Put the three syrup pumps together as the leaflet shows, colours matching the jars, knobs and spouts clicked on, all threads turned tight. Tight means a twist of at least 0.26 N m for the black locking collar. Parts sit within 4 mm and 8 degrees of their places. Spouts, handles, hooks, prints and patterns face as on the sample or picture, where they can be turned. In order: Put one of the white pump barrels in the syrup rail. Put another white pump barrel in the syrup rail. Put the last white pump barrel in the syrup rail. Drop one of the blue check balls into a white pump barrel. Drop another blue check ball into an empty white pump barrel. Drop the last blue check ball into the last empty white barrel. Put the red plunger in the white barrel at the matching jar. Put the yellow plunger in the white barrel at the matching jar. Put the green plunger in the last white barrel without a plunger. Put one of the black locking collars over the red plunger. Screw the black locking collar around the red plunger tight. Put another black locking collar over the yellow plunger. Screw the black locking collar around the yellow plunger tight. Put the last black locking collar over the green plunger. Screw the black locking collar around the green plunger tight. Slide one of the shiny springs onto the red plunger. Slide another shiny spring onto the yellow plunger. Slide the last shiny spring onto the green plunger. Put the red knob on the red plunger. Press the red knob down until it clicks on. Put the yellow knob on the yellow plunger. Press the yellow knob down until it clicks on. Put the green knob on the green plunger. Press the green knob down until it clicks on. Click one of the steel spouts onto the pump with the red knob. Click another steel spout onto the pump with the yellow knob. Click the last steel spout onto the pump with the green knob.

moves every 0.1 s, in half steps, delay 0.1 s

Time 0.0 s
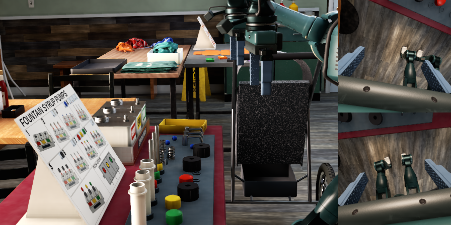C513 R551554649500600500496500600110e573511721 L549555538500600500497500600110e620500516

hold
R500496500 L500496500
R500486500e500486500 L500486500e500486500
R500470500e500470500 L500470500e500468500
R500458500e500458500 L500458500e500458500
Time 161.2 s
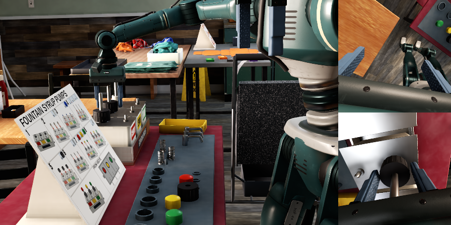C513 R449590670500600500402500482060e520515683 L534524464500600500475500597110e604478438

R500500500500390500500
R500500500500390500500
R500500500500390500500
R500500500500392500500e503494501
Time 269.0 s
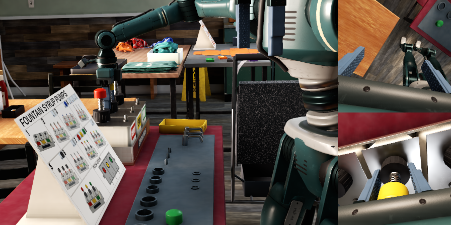C513 R448590670500600500509500600050e519512682 L534524464500600500475500597110e604478438

R501494497498504501500
R501494497498522501500e498492501
R501494497498540501504
R499494498500534500500
hold
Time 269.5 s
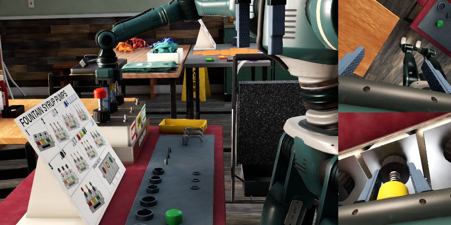C513 R449590670500600500524500597050e519511682 L534524464500600500475500597110e604478438

R499496498498508501500
hold
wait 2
R499496498498508501510
hold
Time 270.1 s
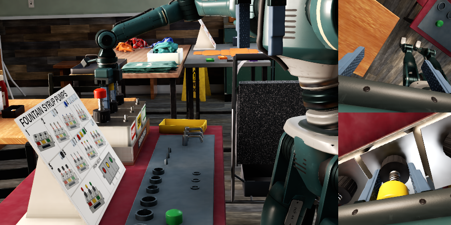C513 R448590670500600499526500597052e519511682 L534524464500600500475500597110e604478438

hold
hold
R501492502
R500472500
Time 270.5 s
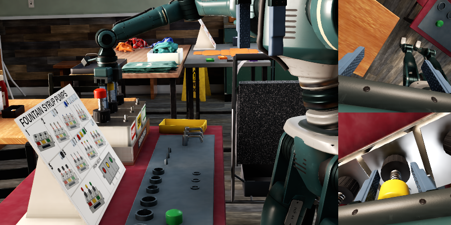C513 R448588670500600499529501596060e519511683 L534524464500600500475500597110e604478438

R500444500
R501416502
R505406490
R511412466500498500500
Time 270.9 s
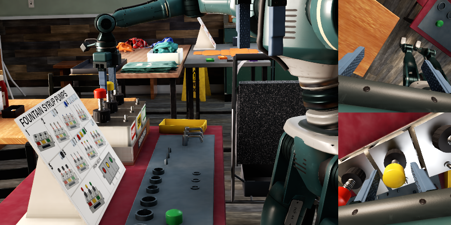C513 R449572669500600499529501596060e522508684 L534524464500600501475499597110e604478438

R519438442502496499491
R526470415e501486497
R530492399499496498500
R533504394
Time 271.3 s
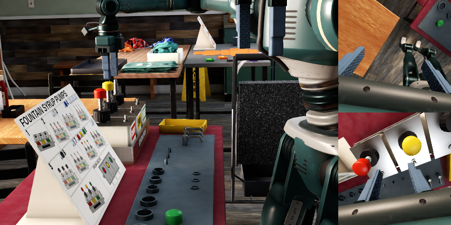C513 R454563652500600500526500597051e523505684 L534524464500600501475499597110e604479438

R533512396500496500500
R533516396500496500500
R533520396497496499500
R531522396497496499500
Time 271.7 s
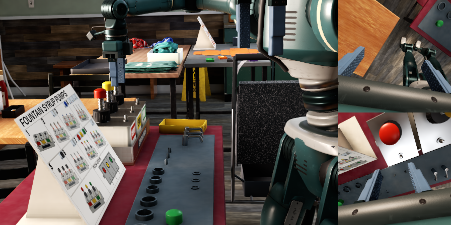C513 R462566629500600500523500597051e517505681 L534524464500600500475500597110e604478438

R530524399500496500500e458490467
R532524398500496500500e452488458
R532526398498496501500e449492451
R530530399498496501500
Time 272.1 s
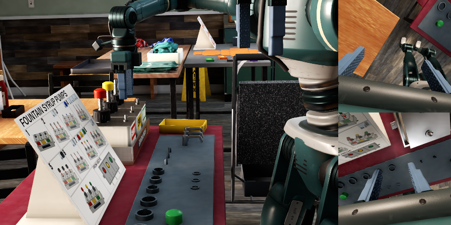C513 R470572607500600500520500598051e507503671 L534524464500600500475500597110e604478438

R530530399500496500500
R532530398499496498500
R531530401e450508425
R529532401498496501500e455508419
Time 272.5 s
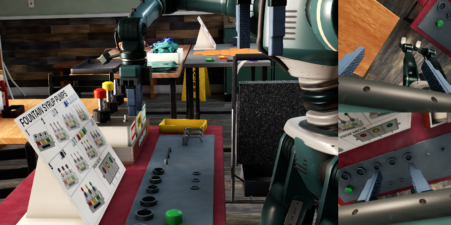C513 R477579585500600501518499598051e495504655 L534524464500600500475500597110e604478438

R531534401e459514413
R531536401500496500500e464518409
R529534401500496500500e470520404
R531536401498496501500e478526401
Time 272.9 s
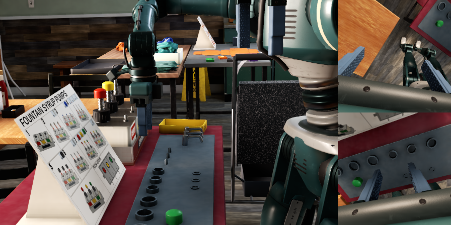C513 R484586563500600501515499599051e487508634 L534524464500600500475500597110e604478438

R532538403498496501500e485526403
R530538403498496501500
R530540403500496500500
R530542403500496500500
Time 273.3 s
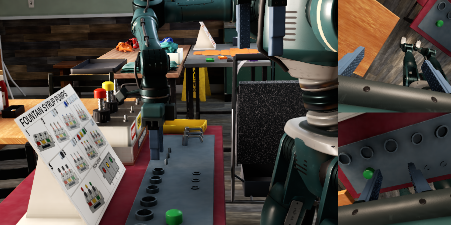C513 R492595541500600501512499599051e486515612 L534524464500600500475500597110e604478438

R529546406498496501500
R528550408498496501500e525538407
R521548426e527532424
R513540455498498501500
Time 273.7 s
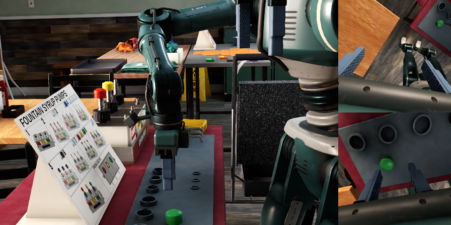C513 R498606522500600501510499600051e491524592 L534524464500600500475500597110e604478438

R506528481
hold
R499502498
R498500501
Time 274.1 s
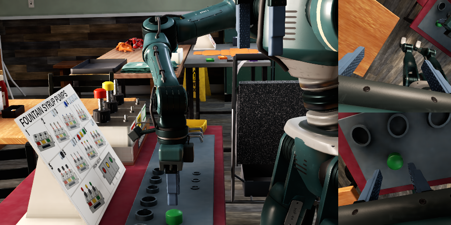C513 R499609519500600500509500600051e493526589 L534524464500600500475500597110e604478438

hold
hold
R500512500
R501524502502500499500
R501536502
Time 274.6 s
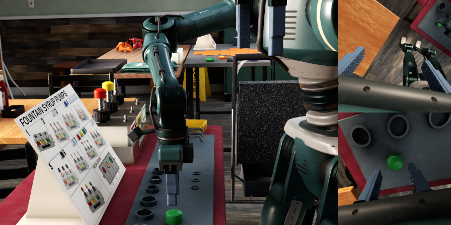C513 R499611520500600500509500600051e493528589 L534524464500600501475499597110e604478438

R499542503502498499500
R499538503
R500528500500500500460
R500516500498500501460
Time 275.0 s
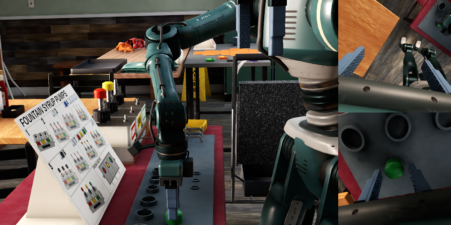C513 R499619520500600501508499600051e495533588 L534524464500600501475499597110e604478438

R500504500498500501460
R500500500500500500460
R500500500500500500490
R500500500500500500490
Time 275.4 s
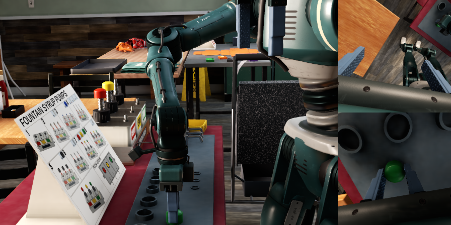C513 R499620520500600500508500600036e495534588 L534524464500600501475499597110e604478438

R500500500500500500490
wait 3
R500482504
R497466514e485470516
R490452542
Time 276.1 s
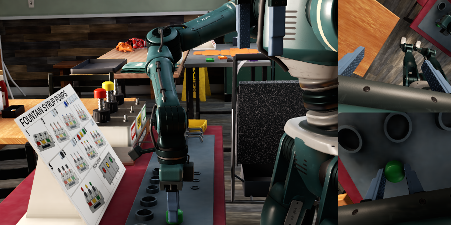C513 R499618521500600500508500600036e494531590 L534524464500600501475499597110e604478438

R484446572
R482448588
R479452593e476458590
R480458595e483454592
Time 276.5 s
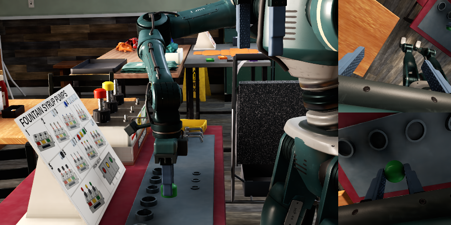C513 R495607537500600500508500600036e487521608 L534524464500600501475499597110e604478438

R481460597
R482462599
R480464600
R480466600
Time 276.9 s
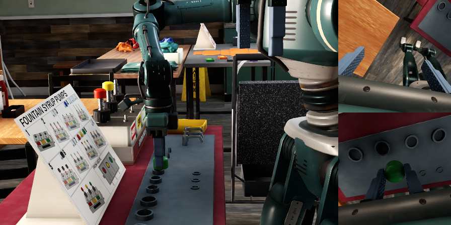C513 R490598558500600500508500600036e486513630 L534524464500600501475499597110e604479438

R482466599e523468596 Le500498500
R482468599e532468591
R480468600e540476594
R480470601e549482595
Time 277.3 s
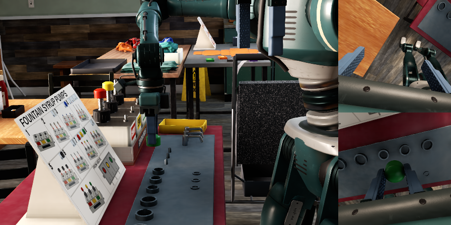C513 R486591580500600500508500600036e493507652 L534525464500600501475499597110e604478438

R480470600
R480472600
R480470600
R480472600
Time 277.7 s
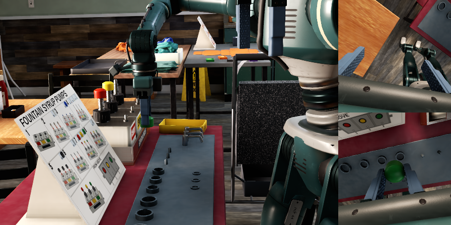C513 R481584602500600500508500600036e507505671 L534524464500600501475499597110e604478438

R478472600
R478474600
R478474600
R478476600
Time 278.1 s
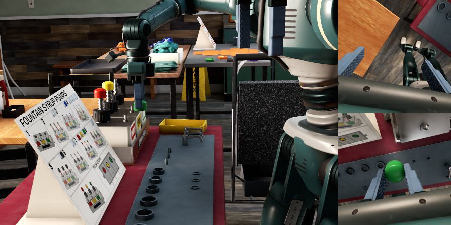C513 R476578624500600500508500600036e522507684 L534524464500600501475499597110e604478438

R476476601
R476476601
R476476601
R476478601
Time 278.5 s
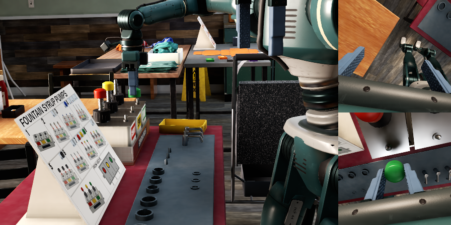C513 R470572646500600500508500600036e532509690 L534524464500600501475499597110e604478438

R473480600
R472480600
R472480600
R470484601
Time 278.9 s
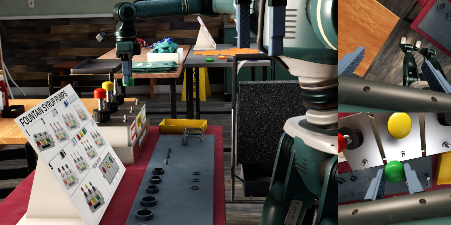C513 R464567668500600500508500600035e536510691 L534524464500600501475499597110e604478438

R467486600
R465488599
R462490593
R462498576e456482478 Le501500502
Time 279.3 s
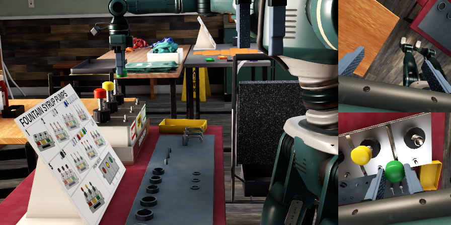C513 R456564690500600499508501600035e530508689 L534524464500600501475499597110e604478438

R467508555
R480512531
R493518509
R498512501
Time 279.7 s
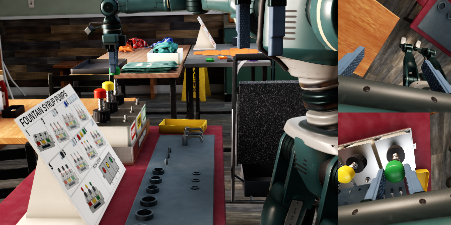C513 R450566700500600500508500600035e524507685 L534524464500600501475499597110e604478438

hold
hold
hold
R502506499500502500500
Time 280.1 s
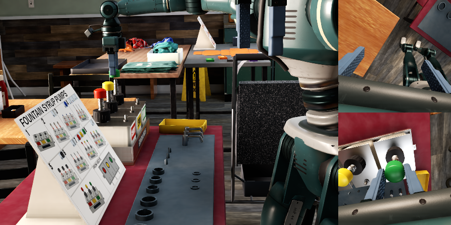C513 R450567700500600500508500600035e524507685 L534524464500600501475499597110e604478438

R504512500
R504516500
R502518499
R500516500
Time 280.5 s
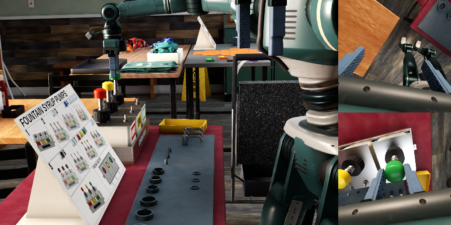C513 R451571700500600500509500600035e524508686 L534524464500600501475499597110e604478438

R500514500
R500508500
hold
hold
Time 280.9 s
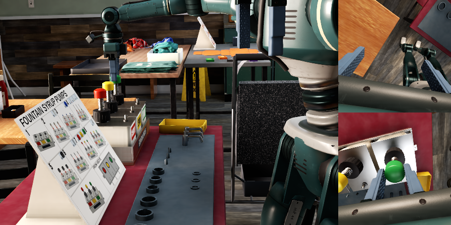C513 R451573700500600500509500600035e524508685 L534524464500600501475499597110e604478438

R500500500500500500525
hold
hold
hold
hold
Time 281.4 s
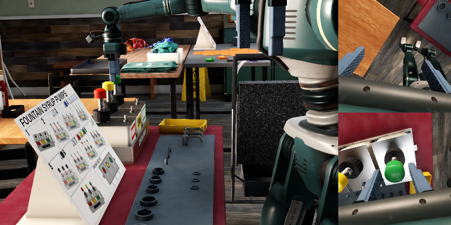C513 R451573700500600500509500600060e524508685 L534524464500600501475499597110e604478438

hold
R500502500
R500514500
R500532500
R500554500
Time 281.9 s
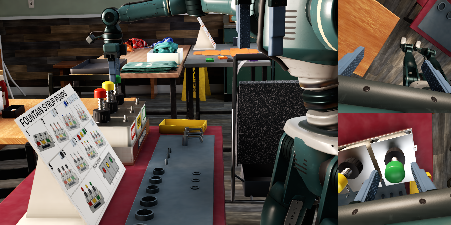C513 R451575700500600500509500600060e524509685 L534524464500600501475499597110e604478438

R502570499
R502560499
R500540500
R500528500
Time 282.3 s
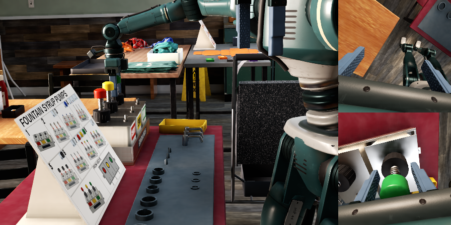C513 R451588700500600500509500600060e521512684 L534524464500600501475499597110e604478438

R500522500
R500522500
R503530501
R503538503
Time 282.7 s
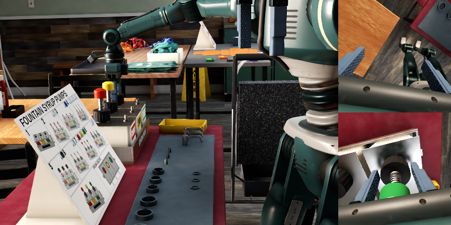C513 R451590700499600500509500600060e520513683 L535524463500600501475499597110e604478438

R503544503
R505544502
R505544502
hold
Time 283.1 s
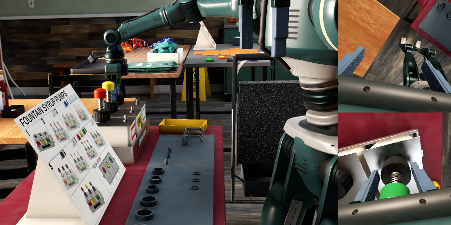C513 R451591700498600500510500600060e520513683 L535525463500600501475499597110e604478438

hold
R503530503
R503518503
R503504503
R503494501499500498486e501490504
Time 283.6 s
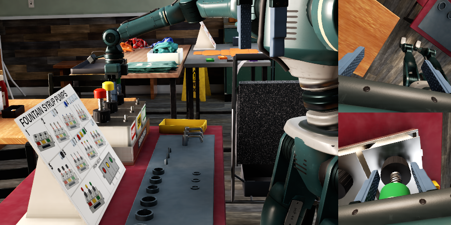C513 R451590700500600500509500600060e521513683 L534524464500600501475499597110e604478438

R500492500
hold
hold
R501496497500504500500
R501496497500522500494
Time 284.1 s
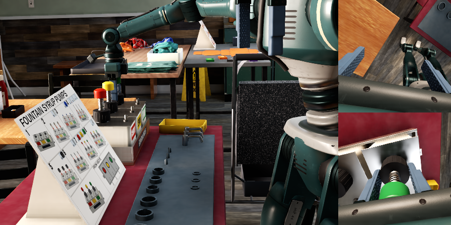C513 R451590700500600500509500600050e521512683 L534524464500600500475500597110e604478438

R501496497500540500500
R499498498500534500500
R499498498
hold
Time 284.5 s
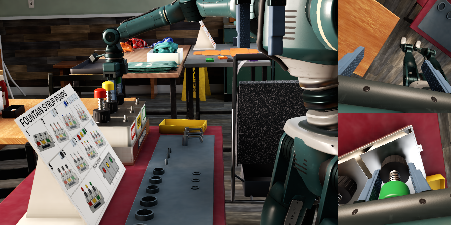C513 R451590700501600500527500596050e521512683 L534524464500600500475500597110e604478438

hold
R499498498500548500500
R499498498500586500500
R501498497500566500500
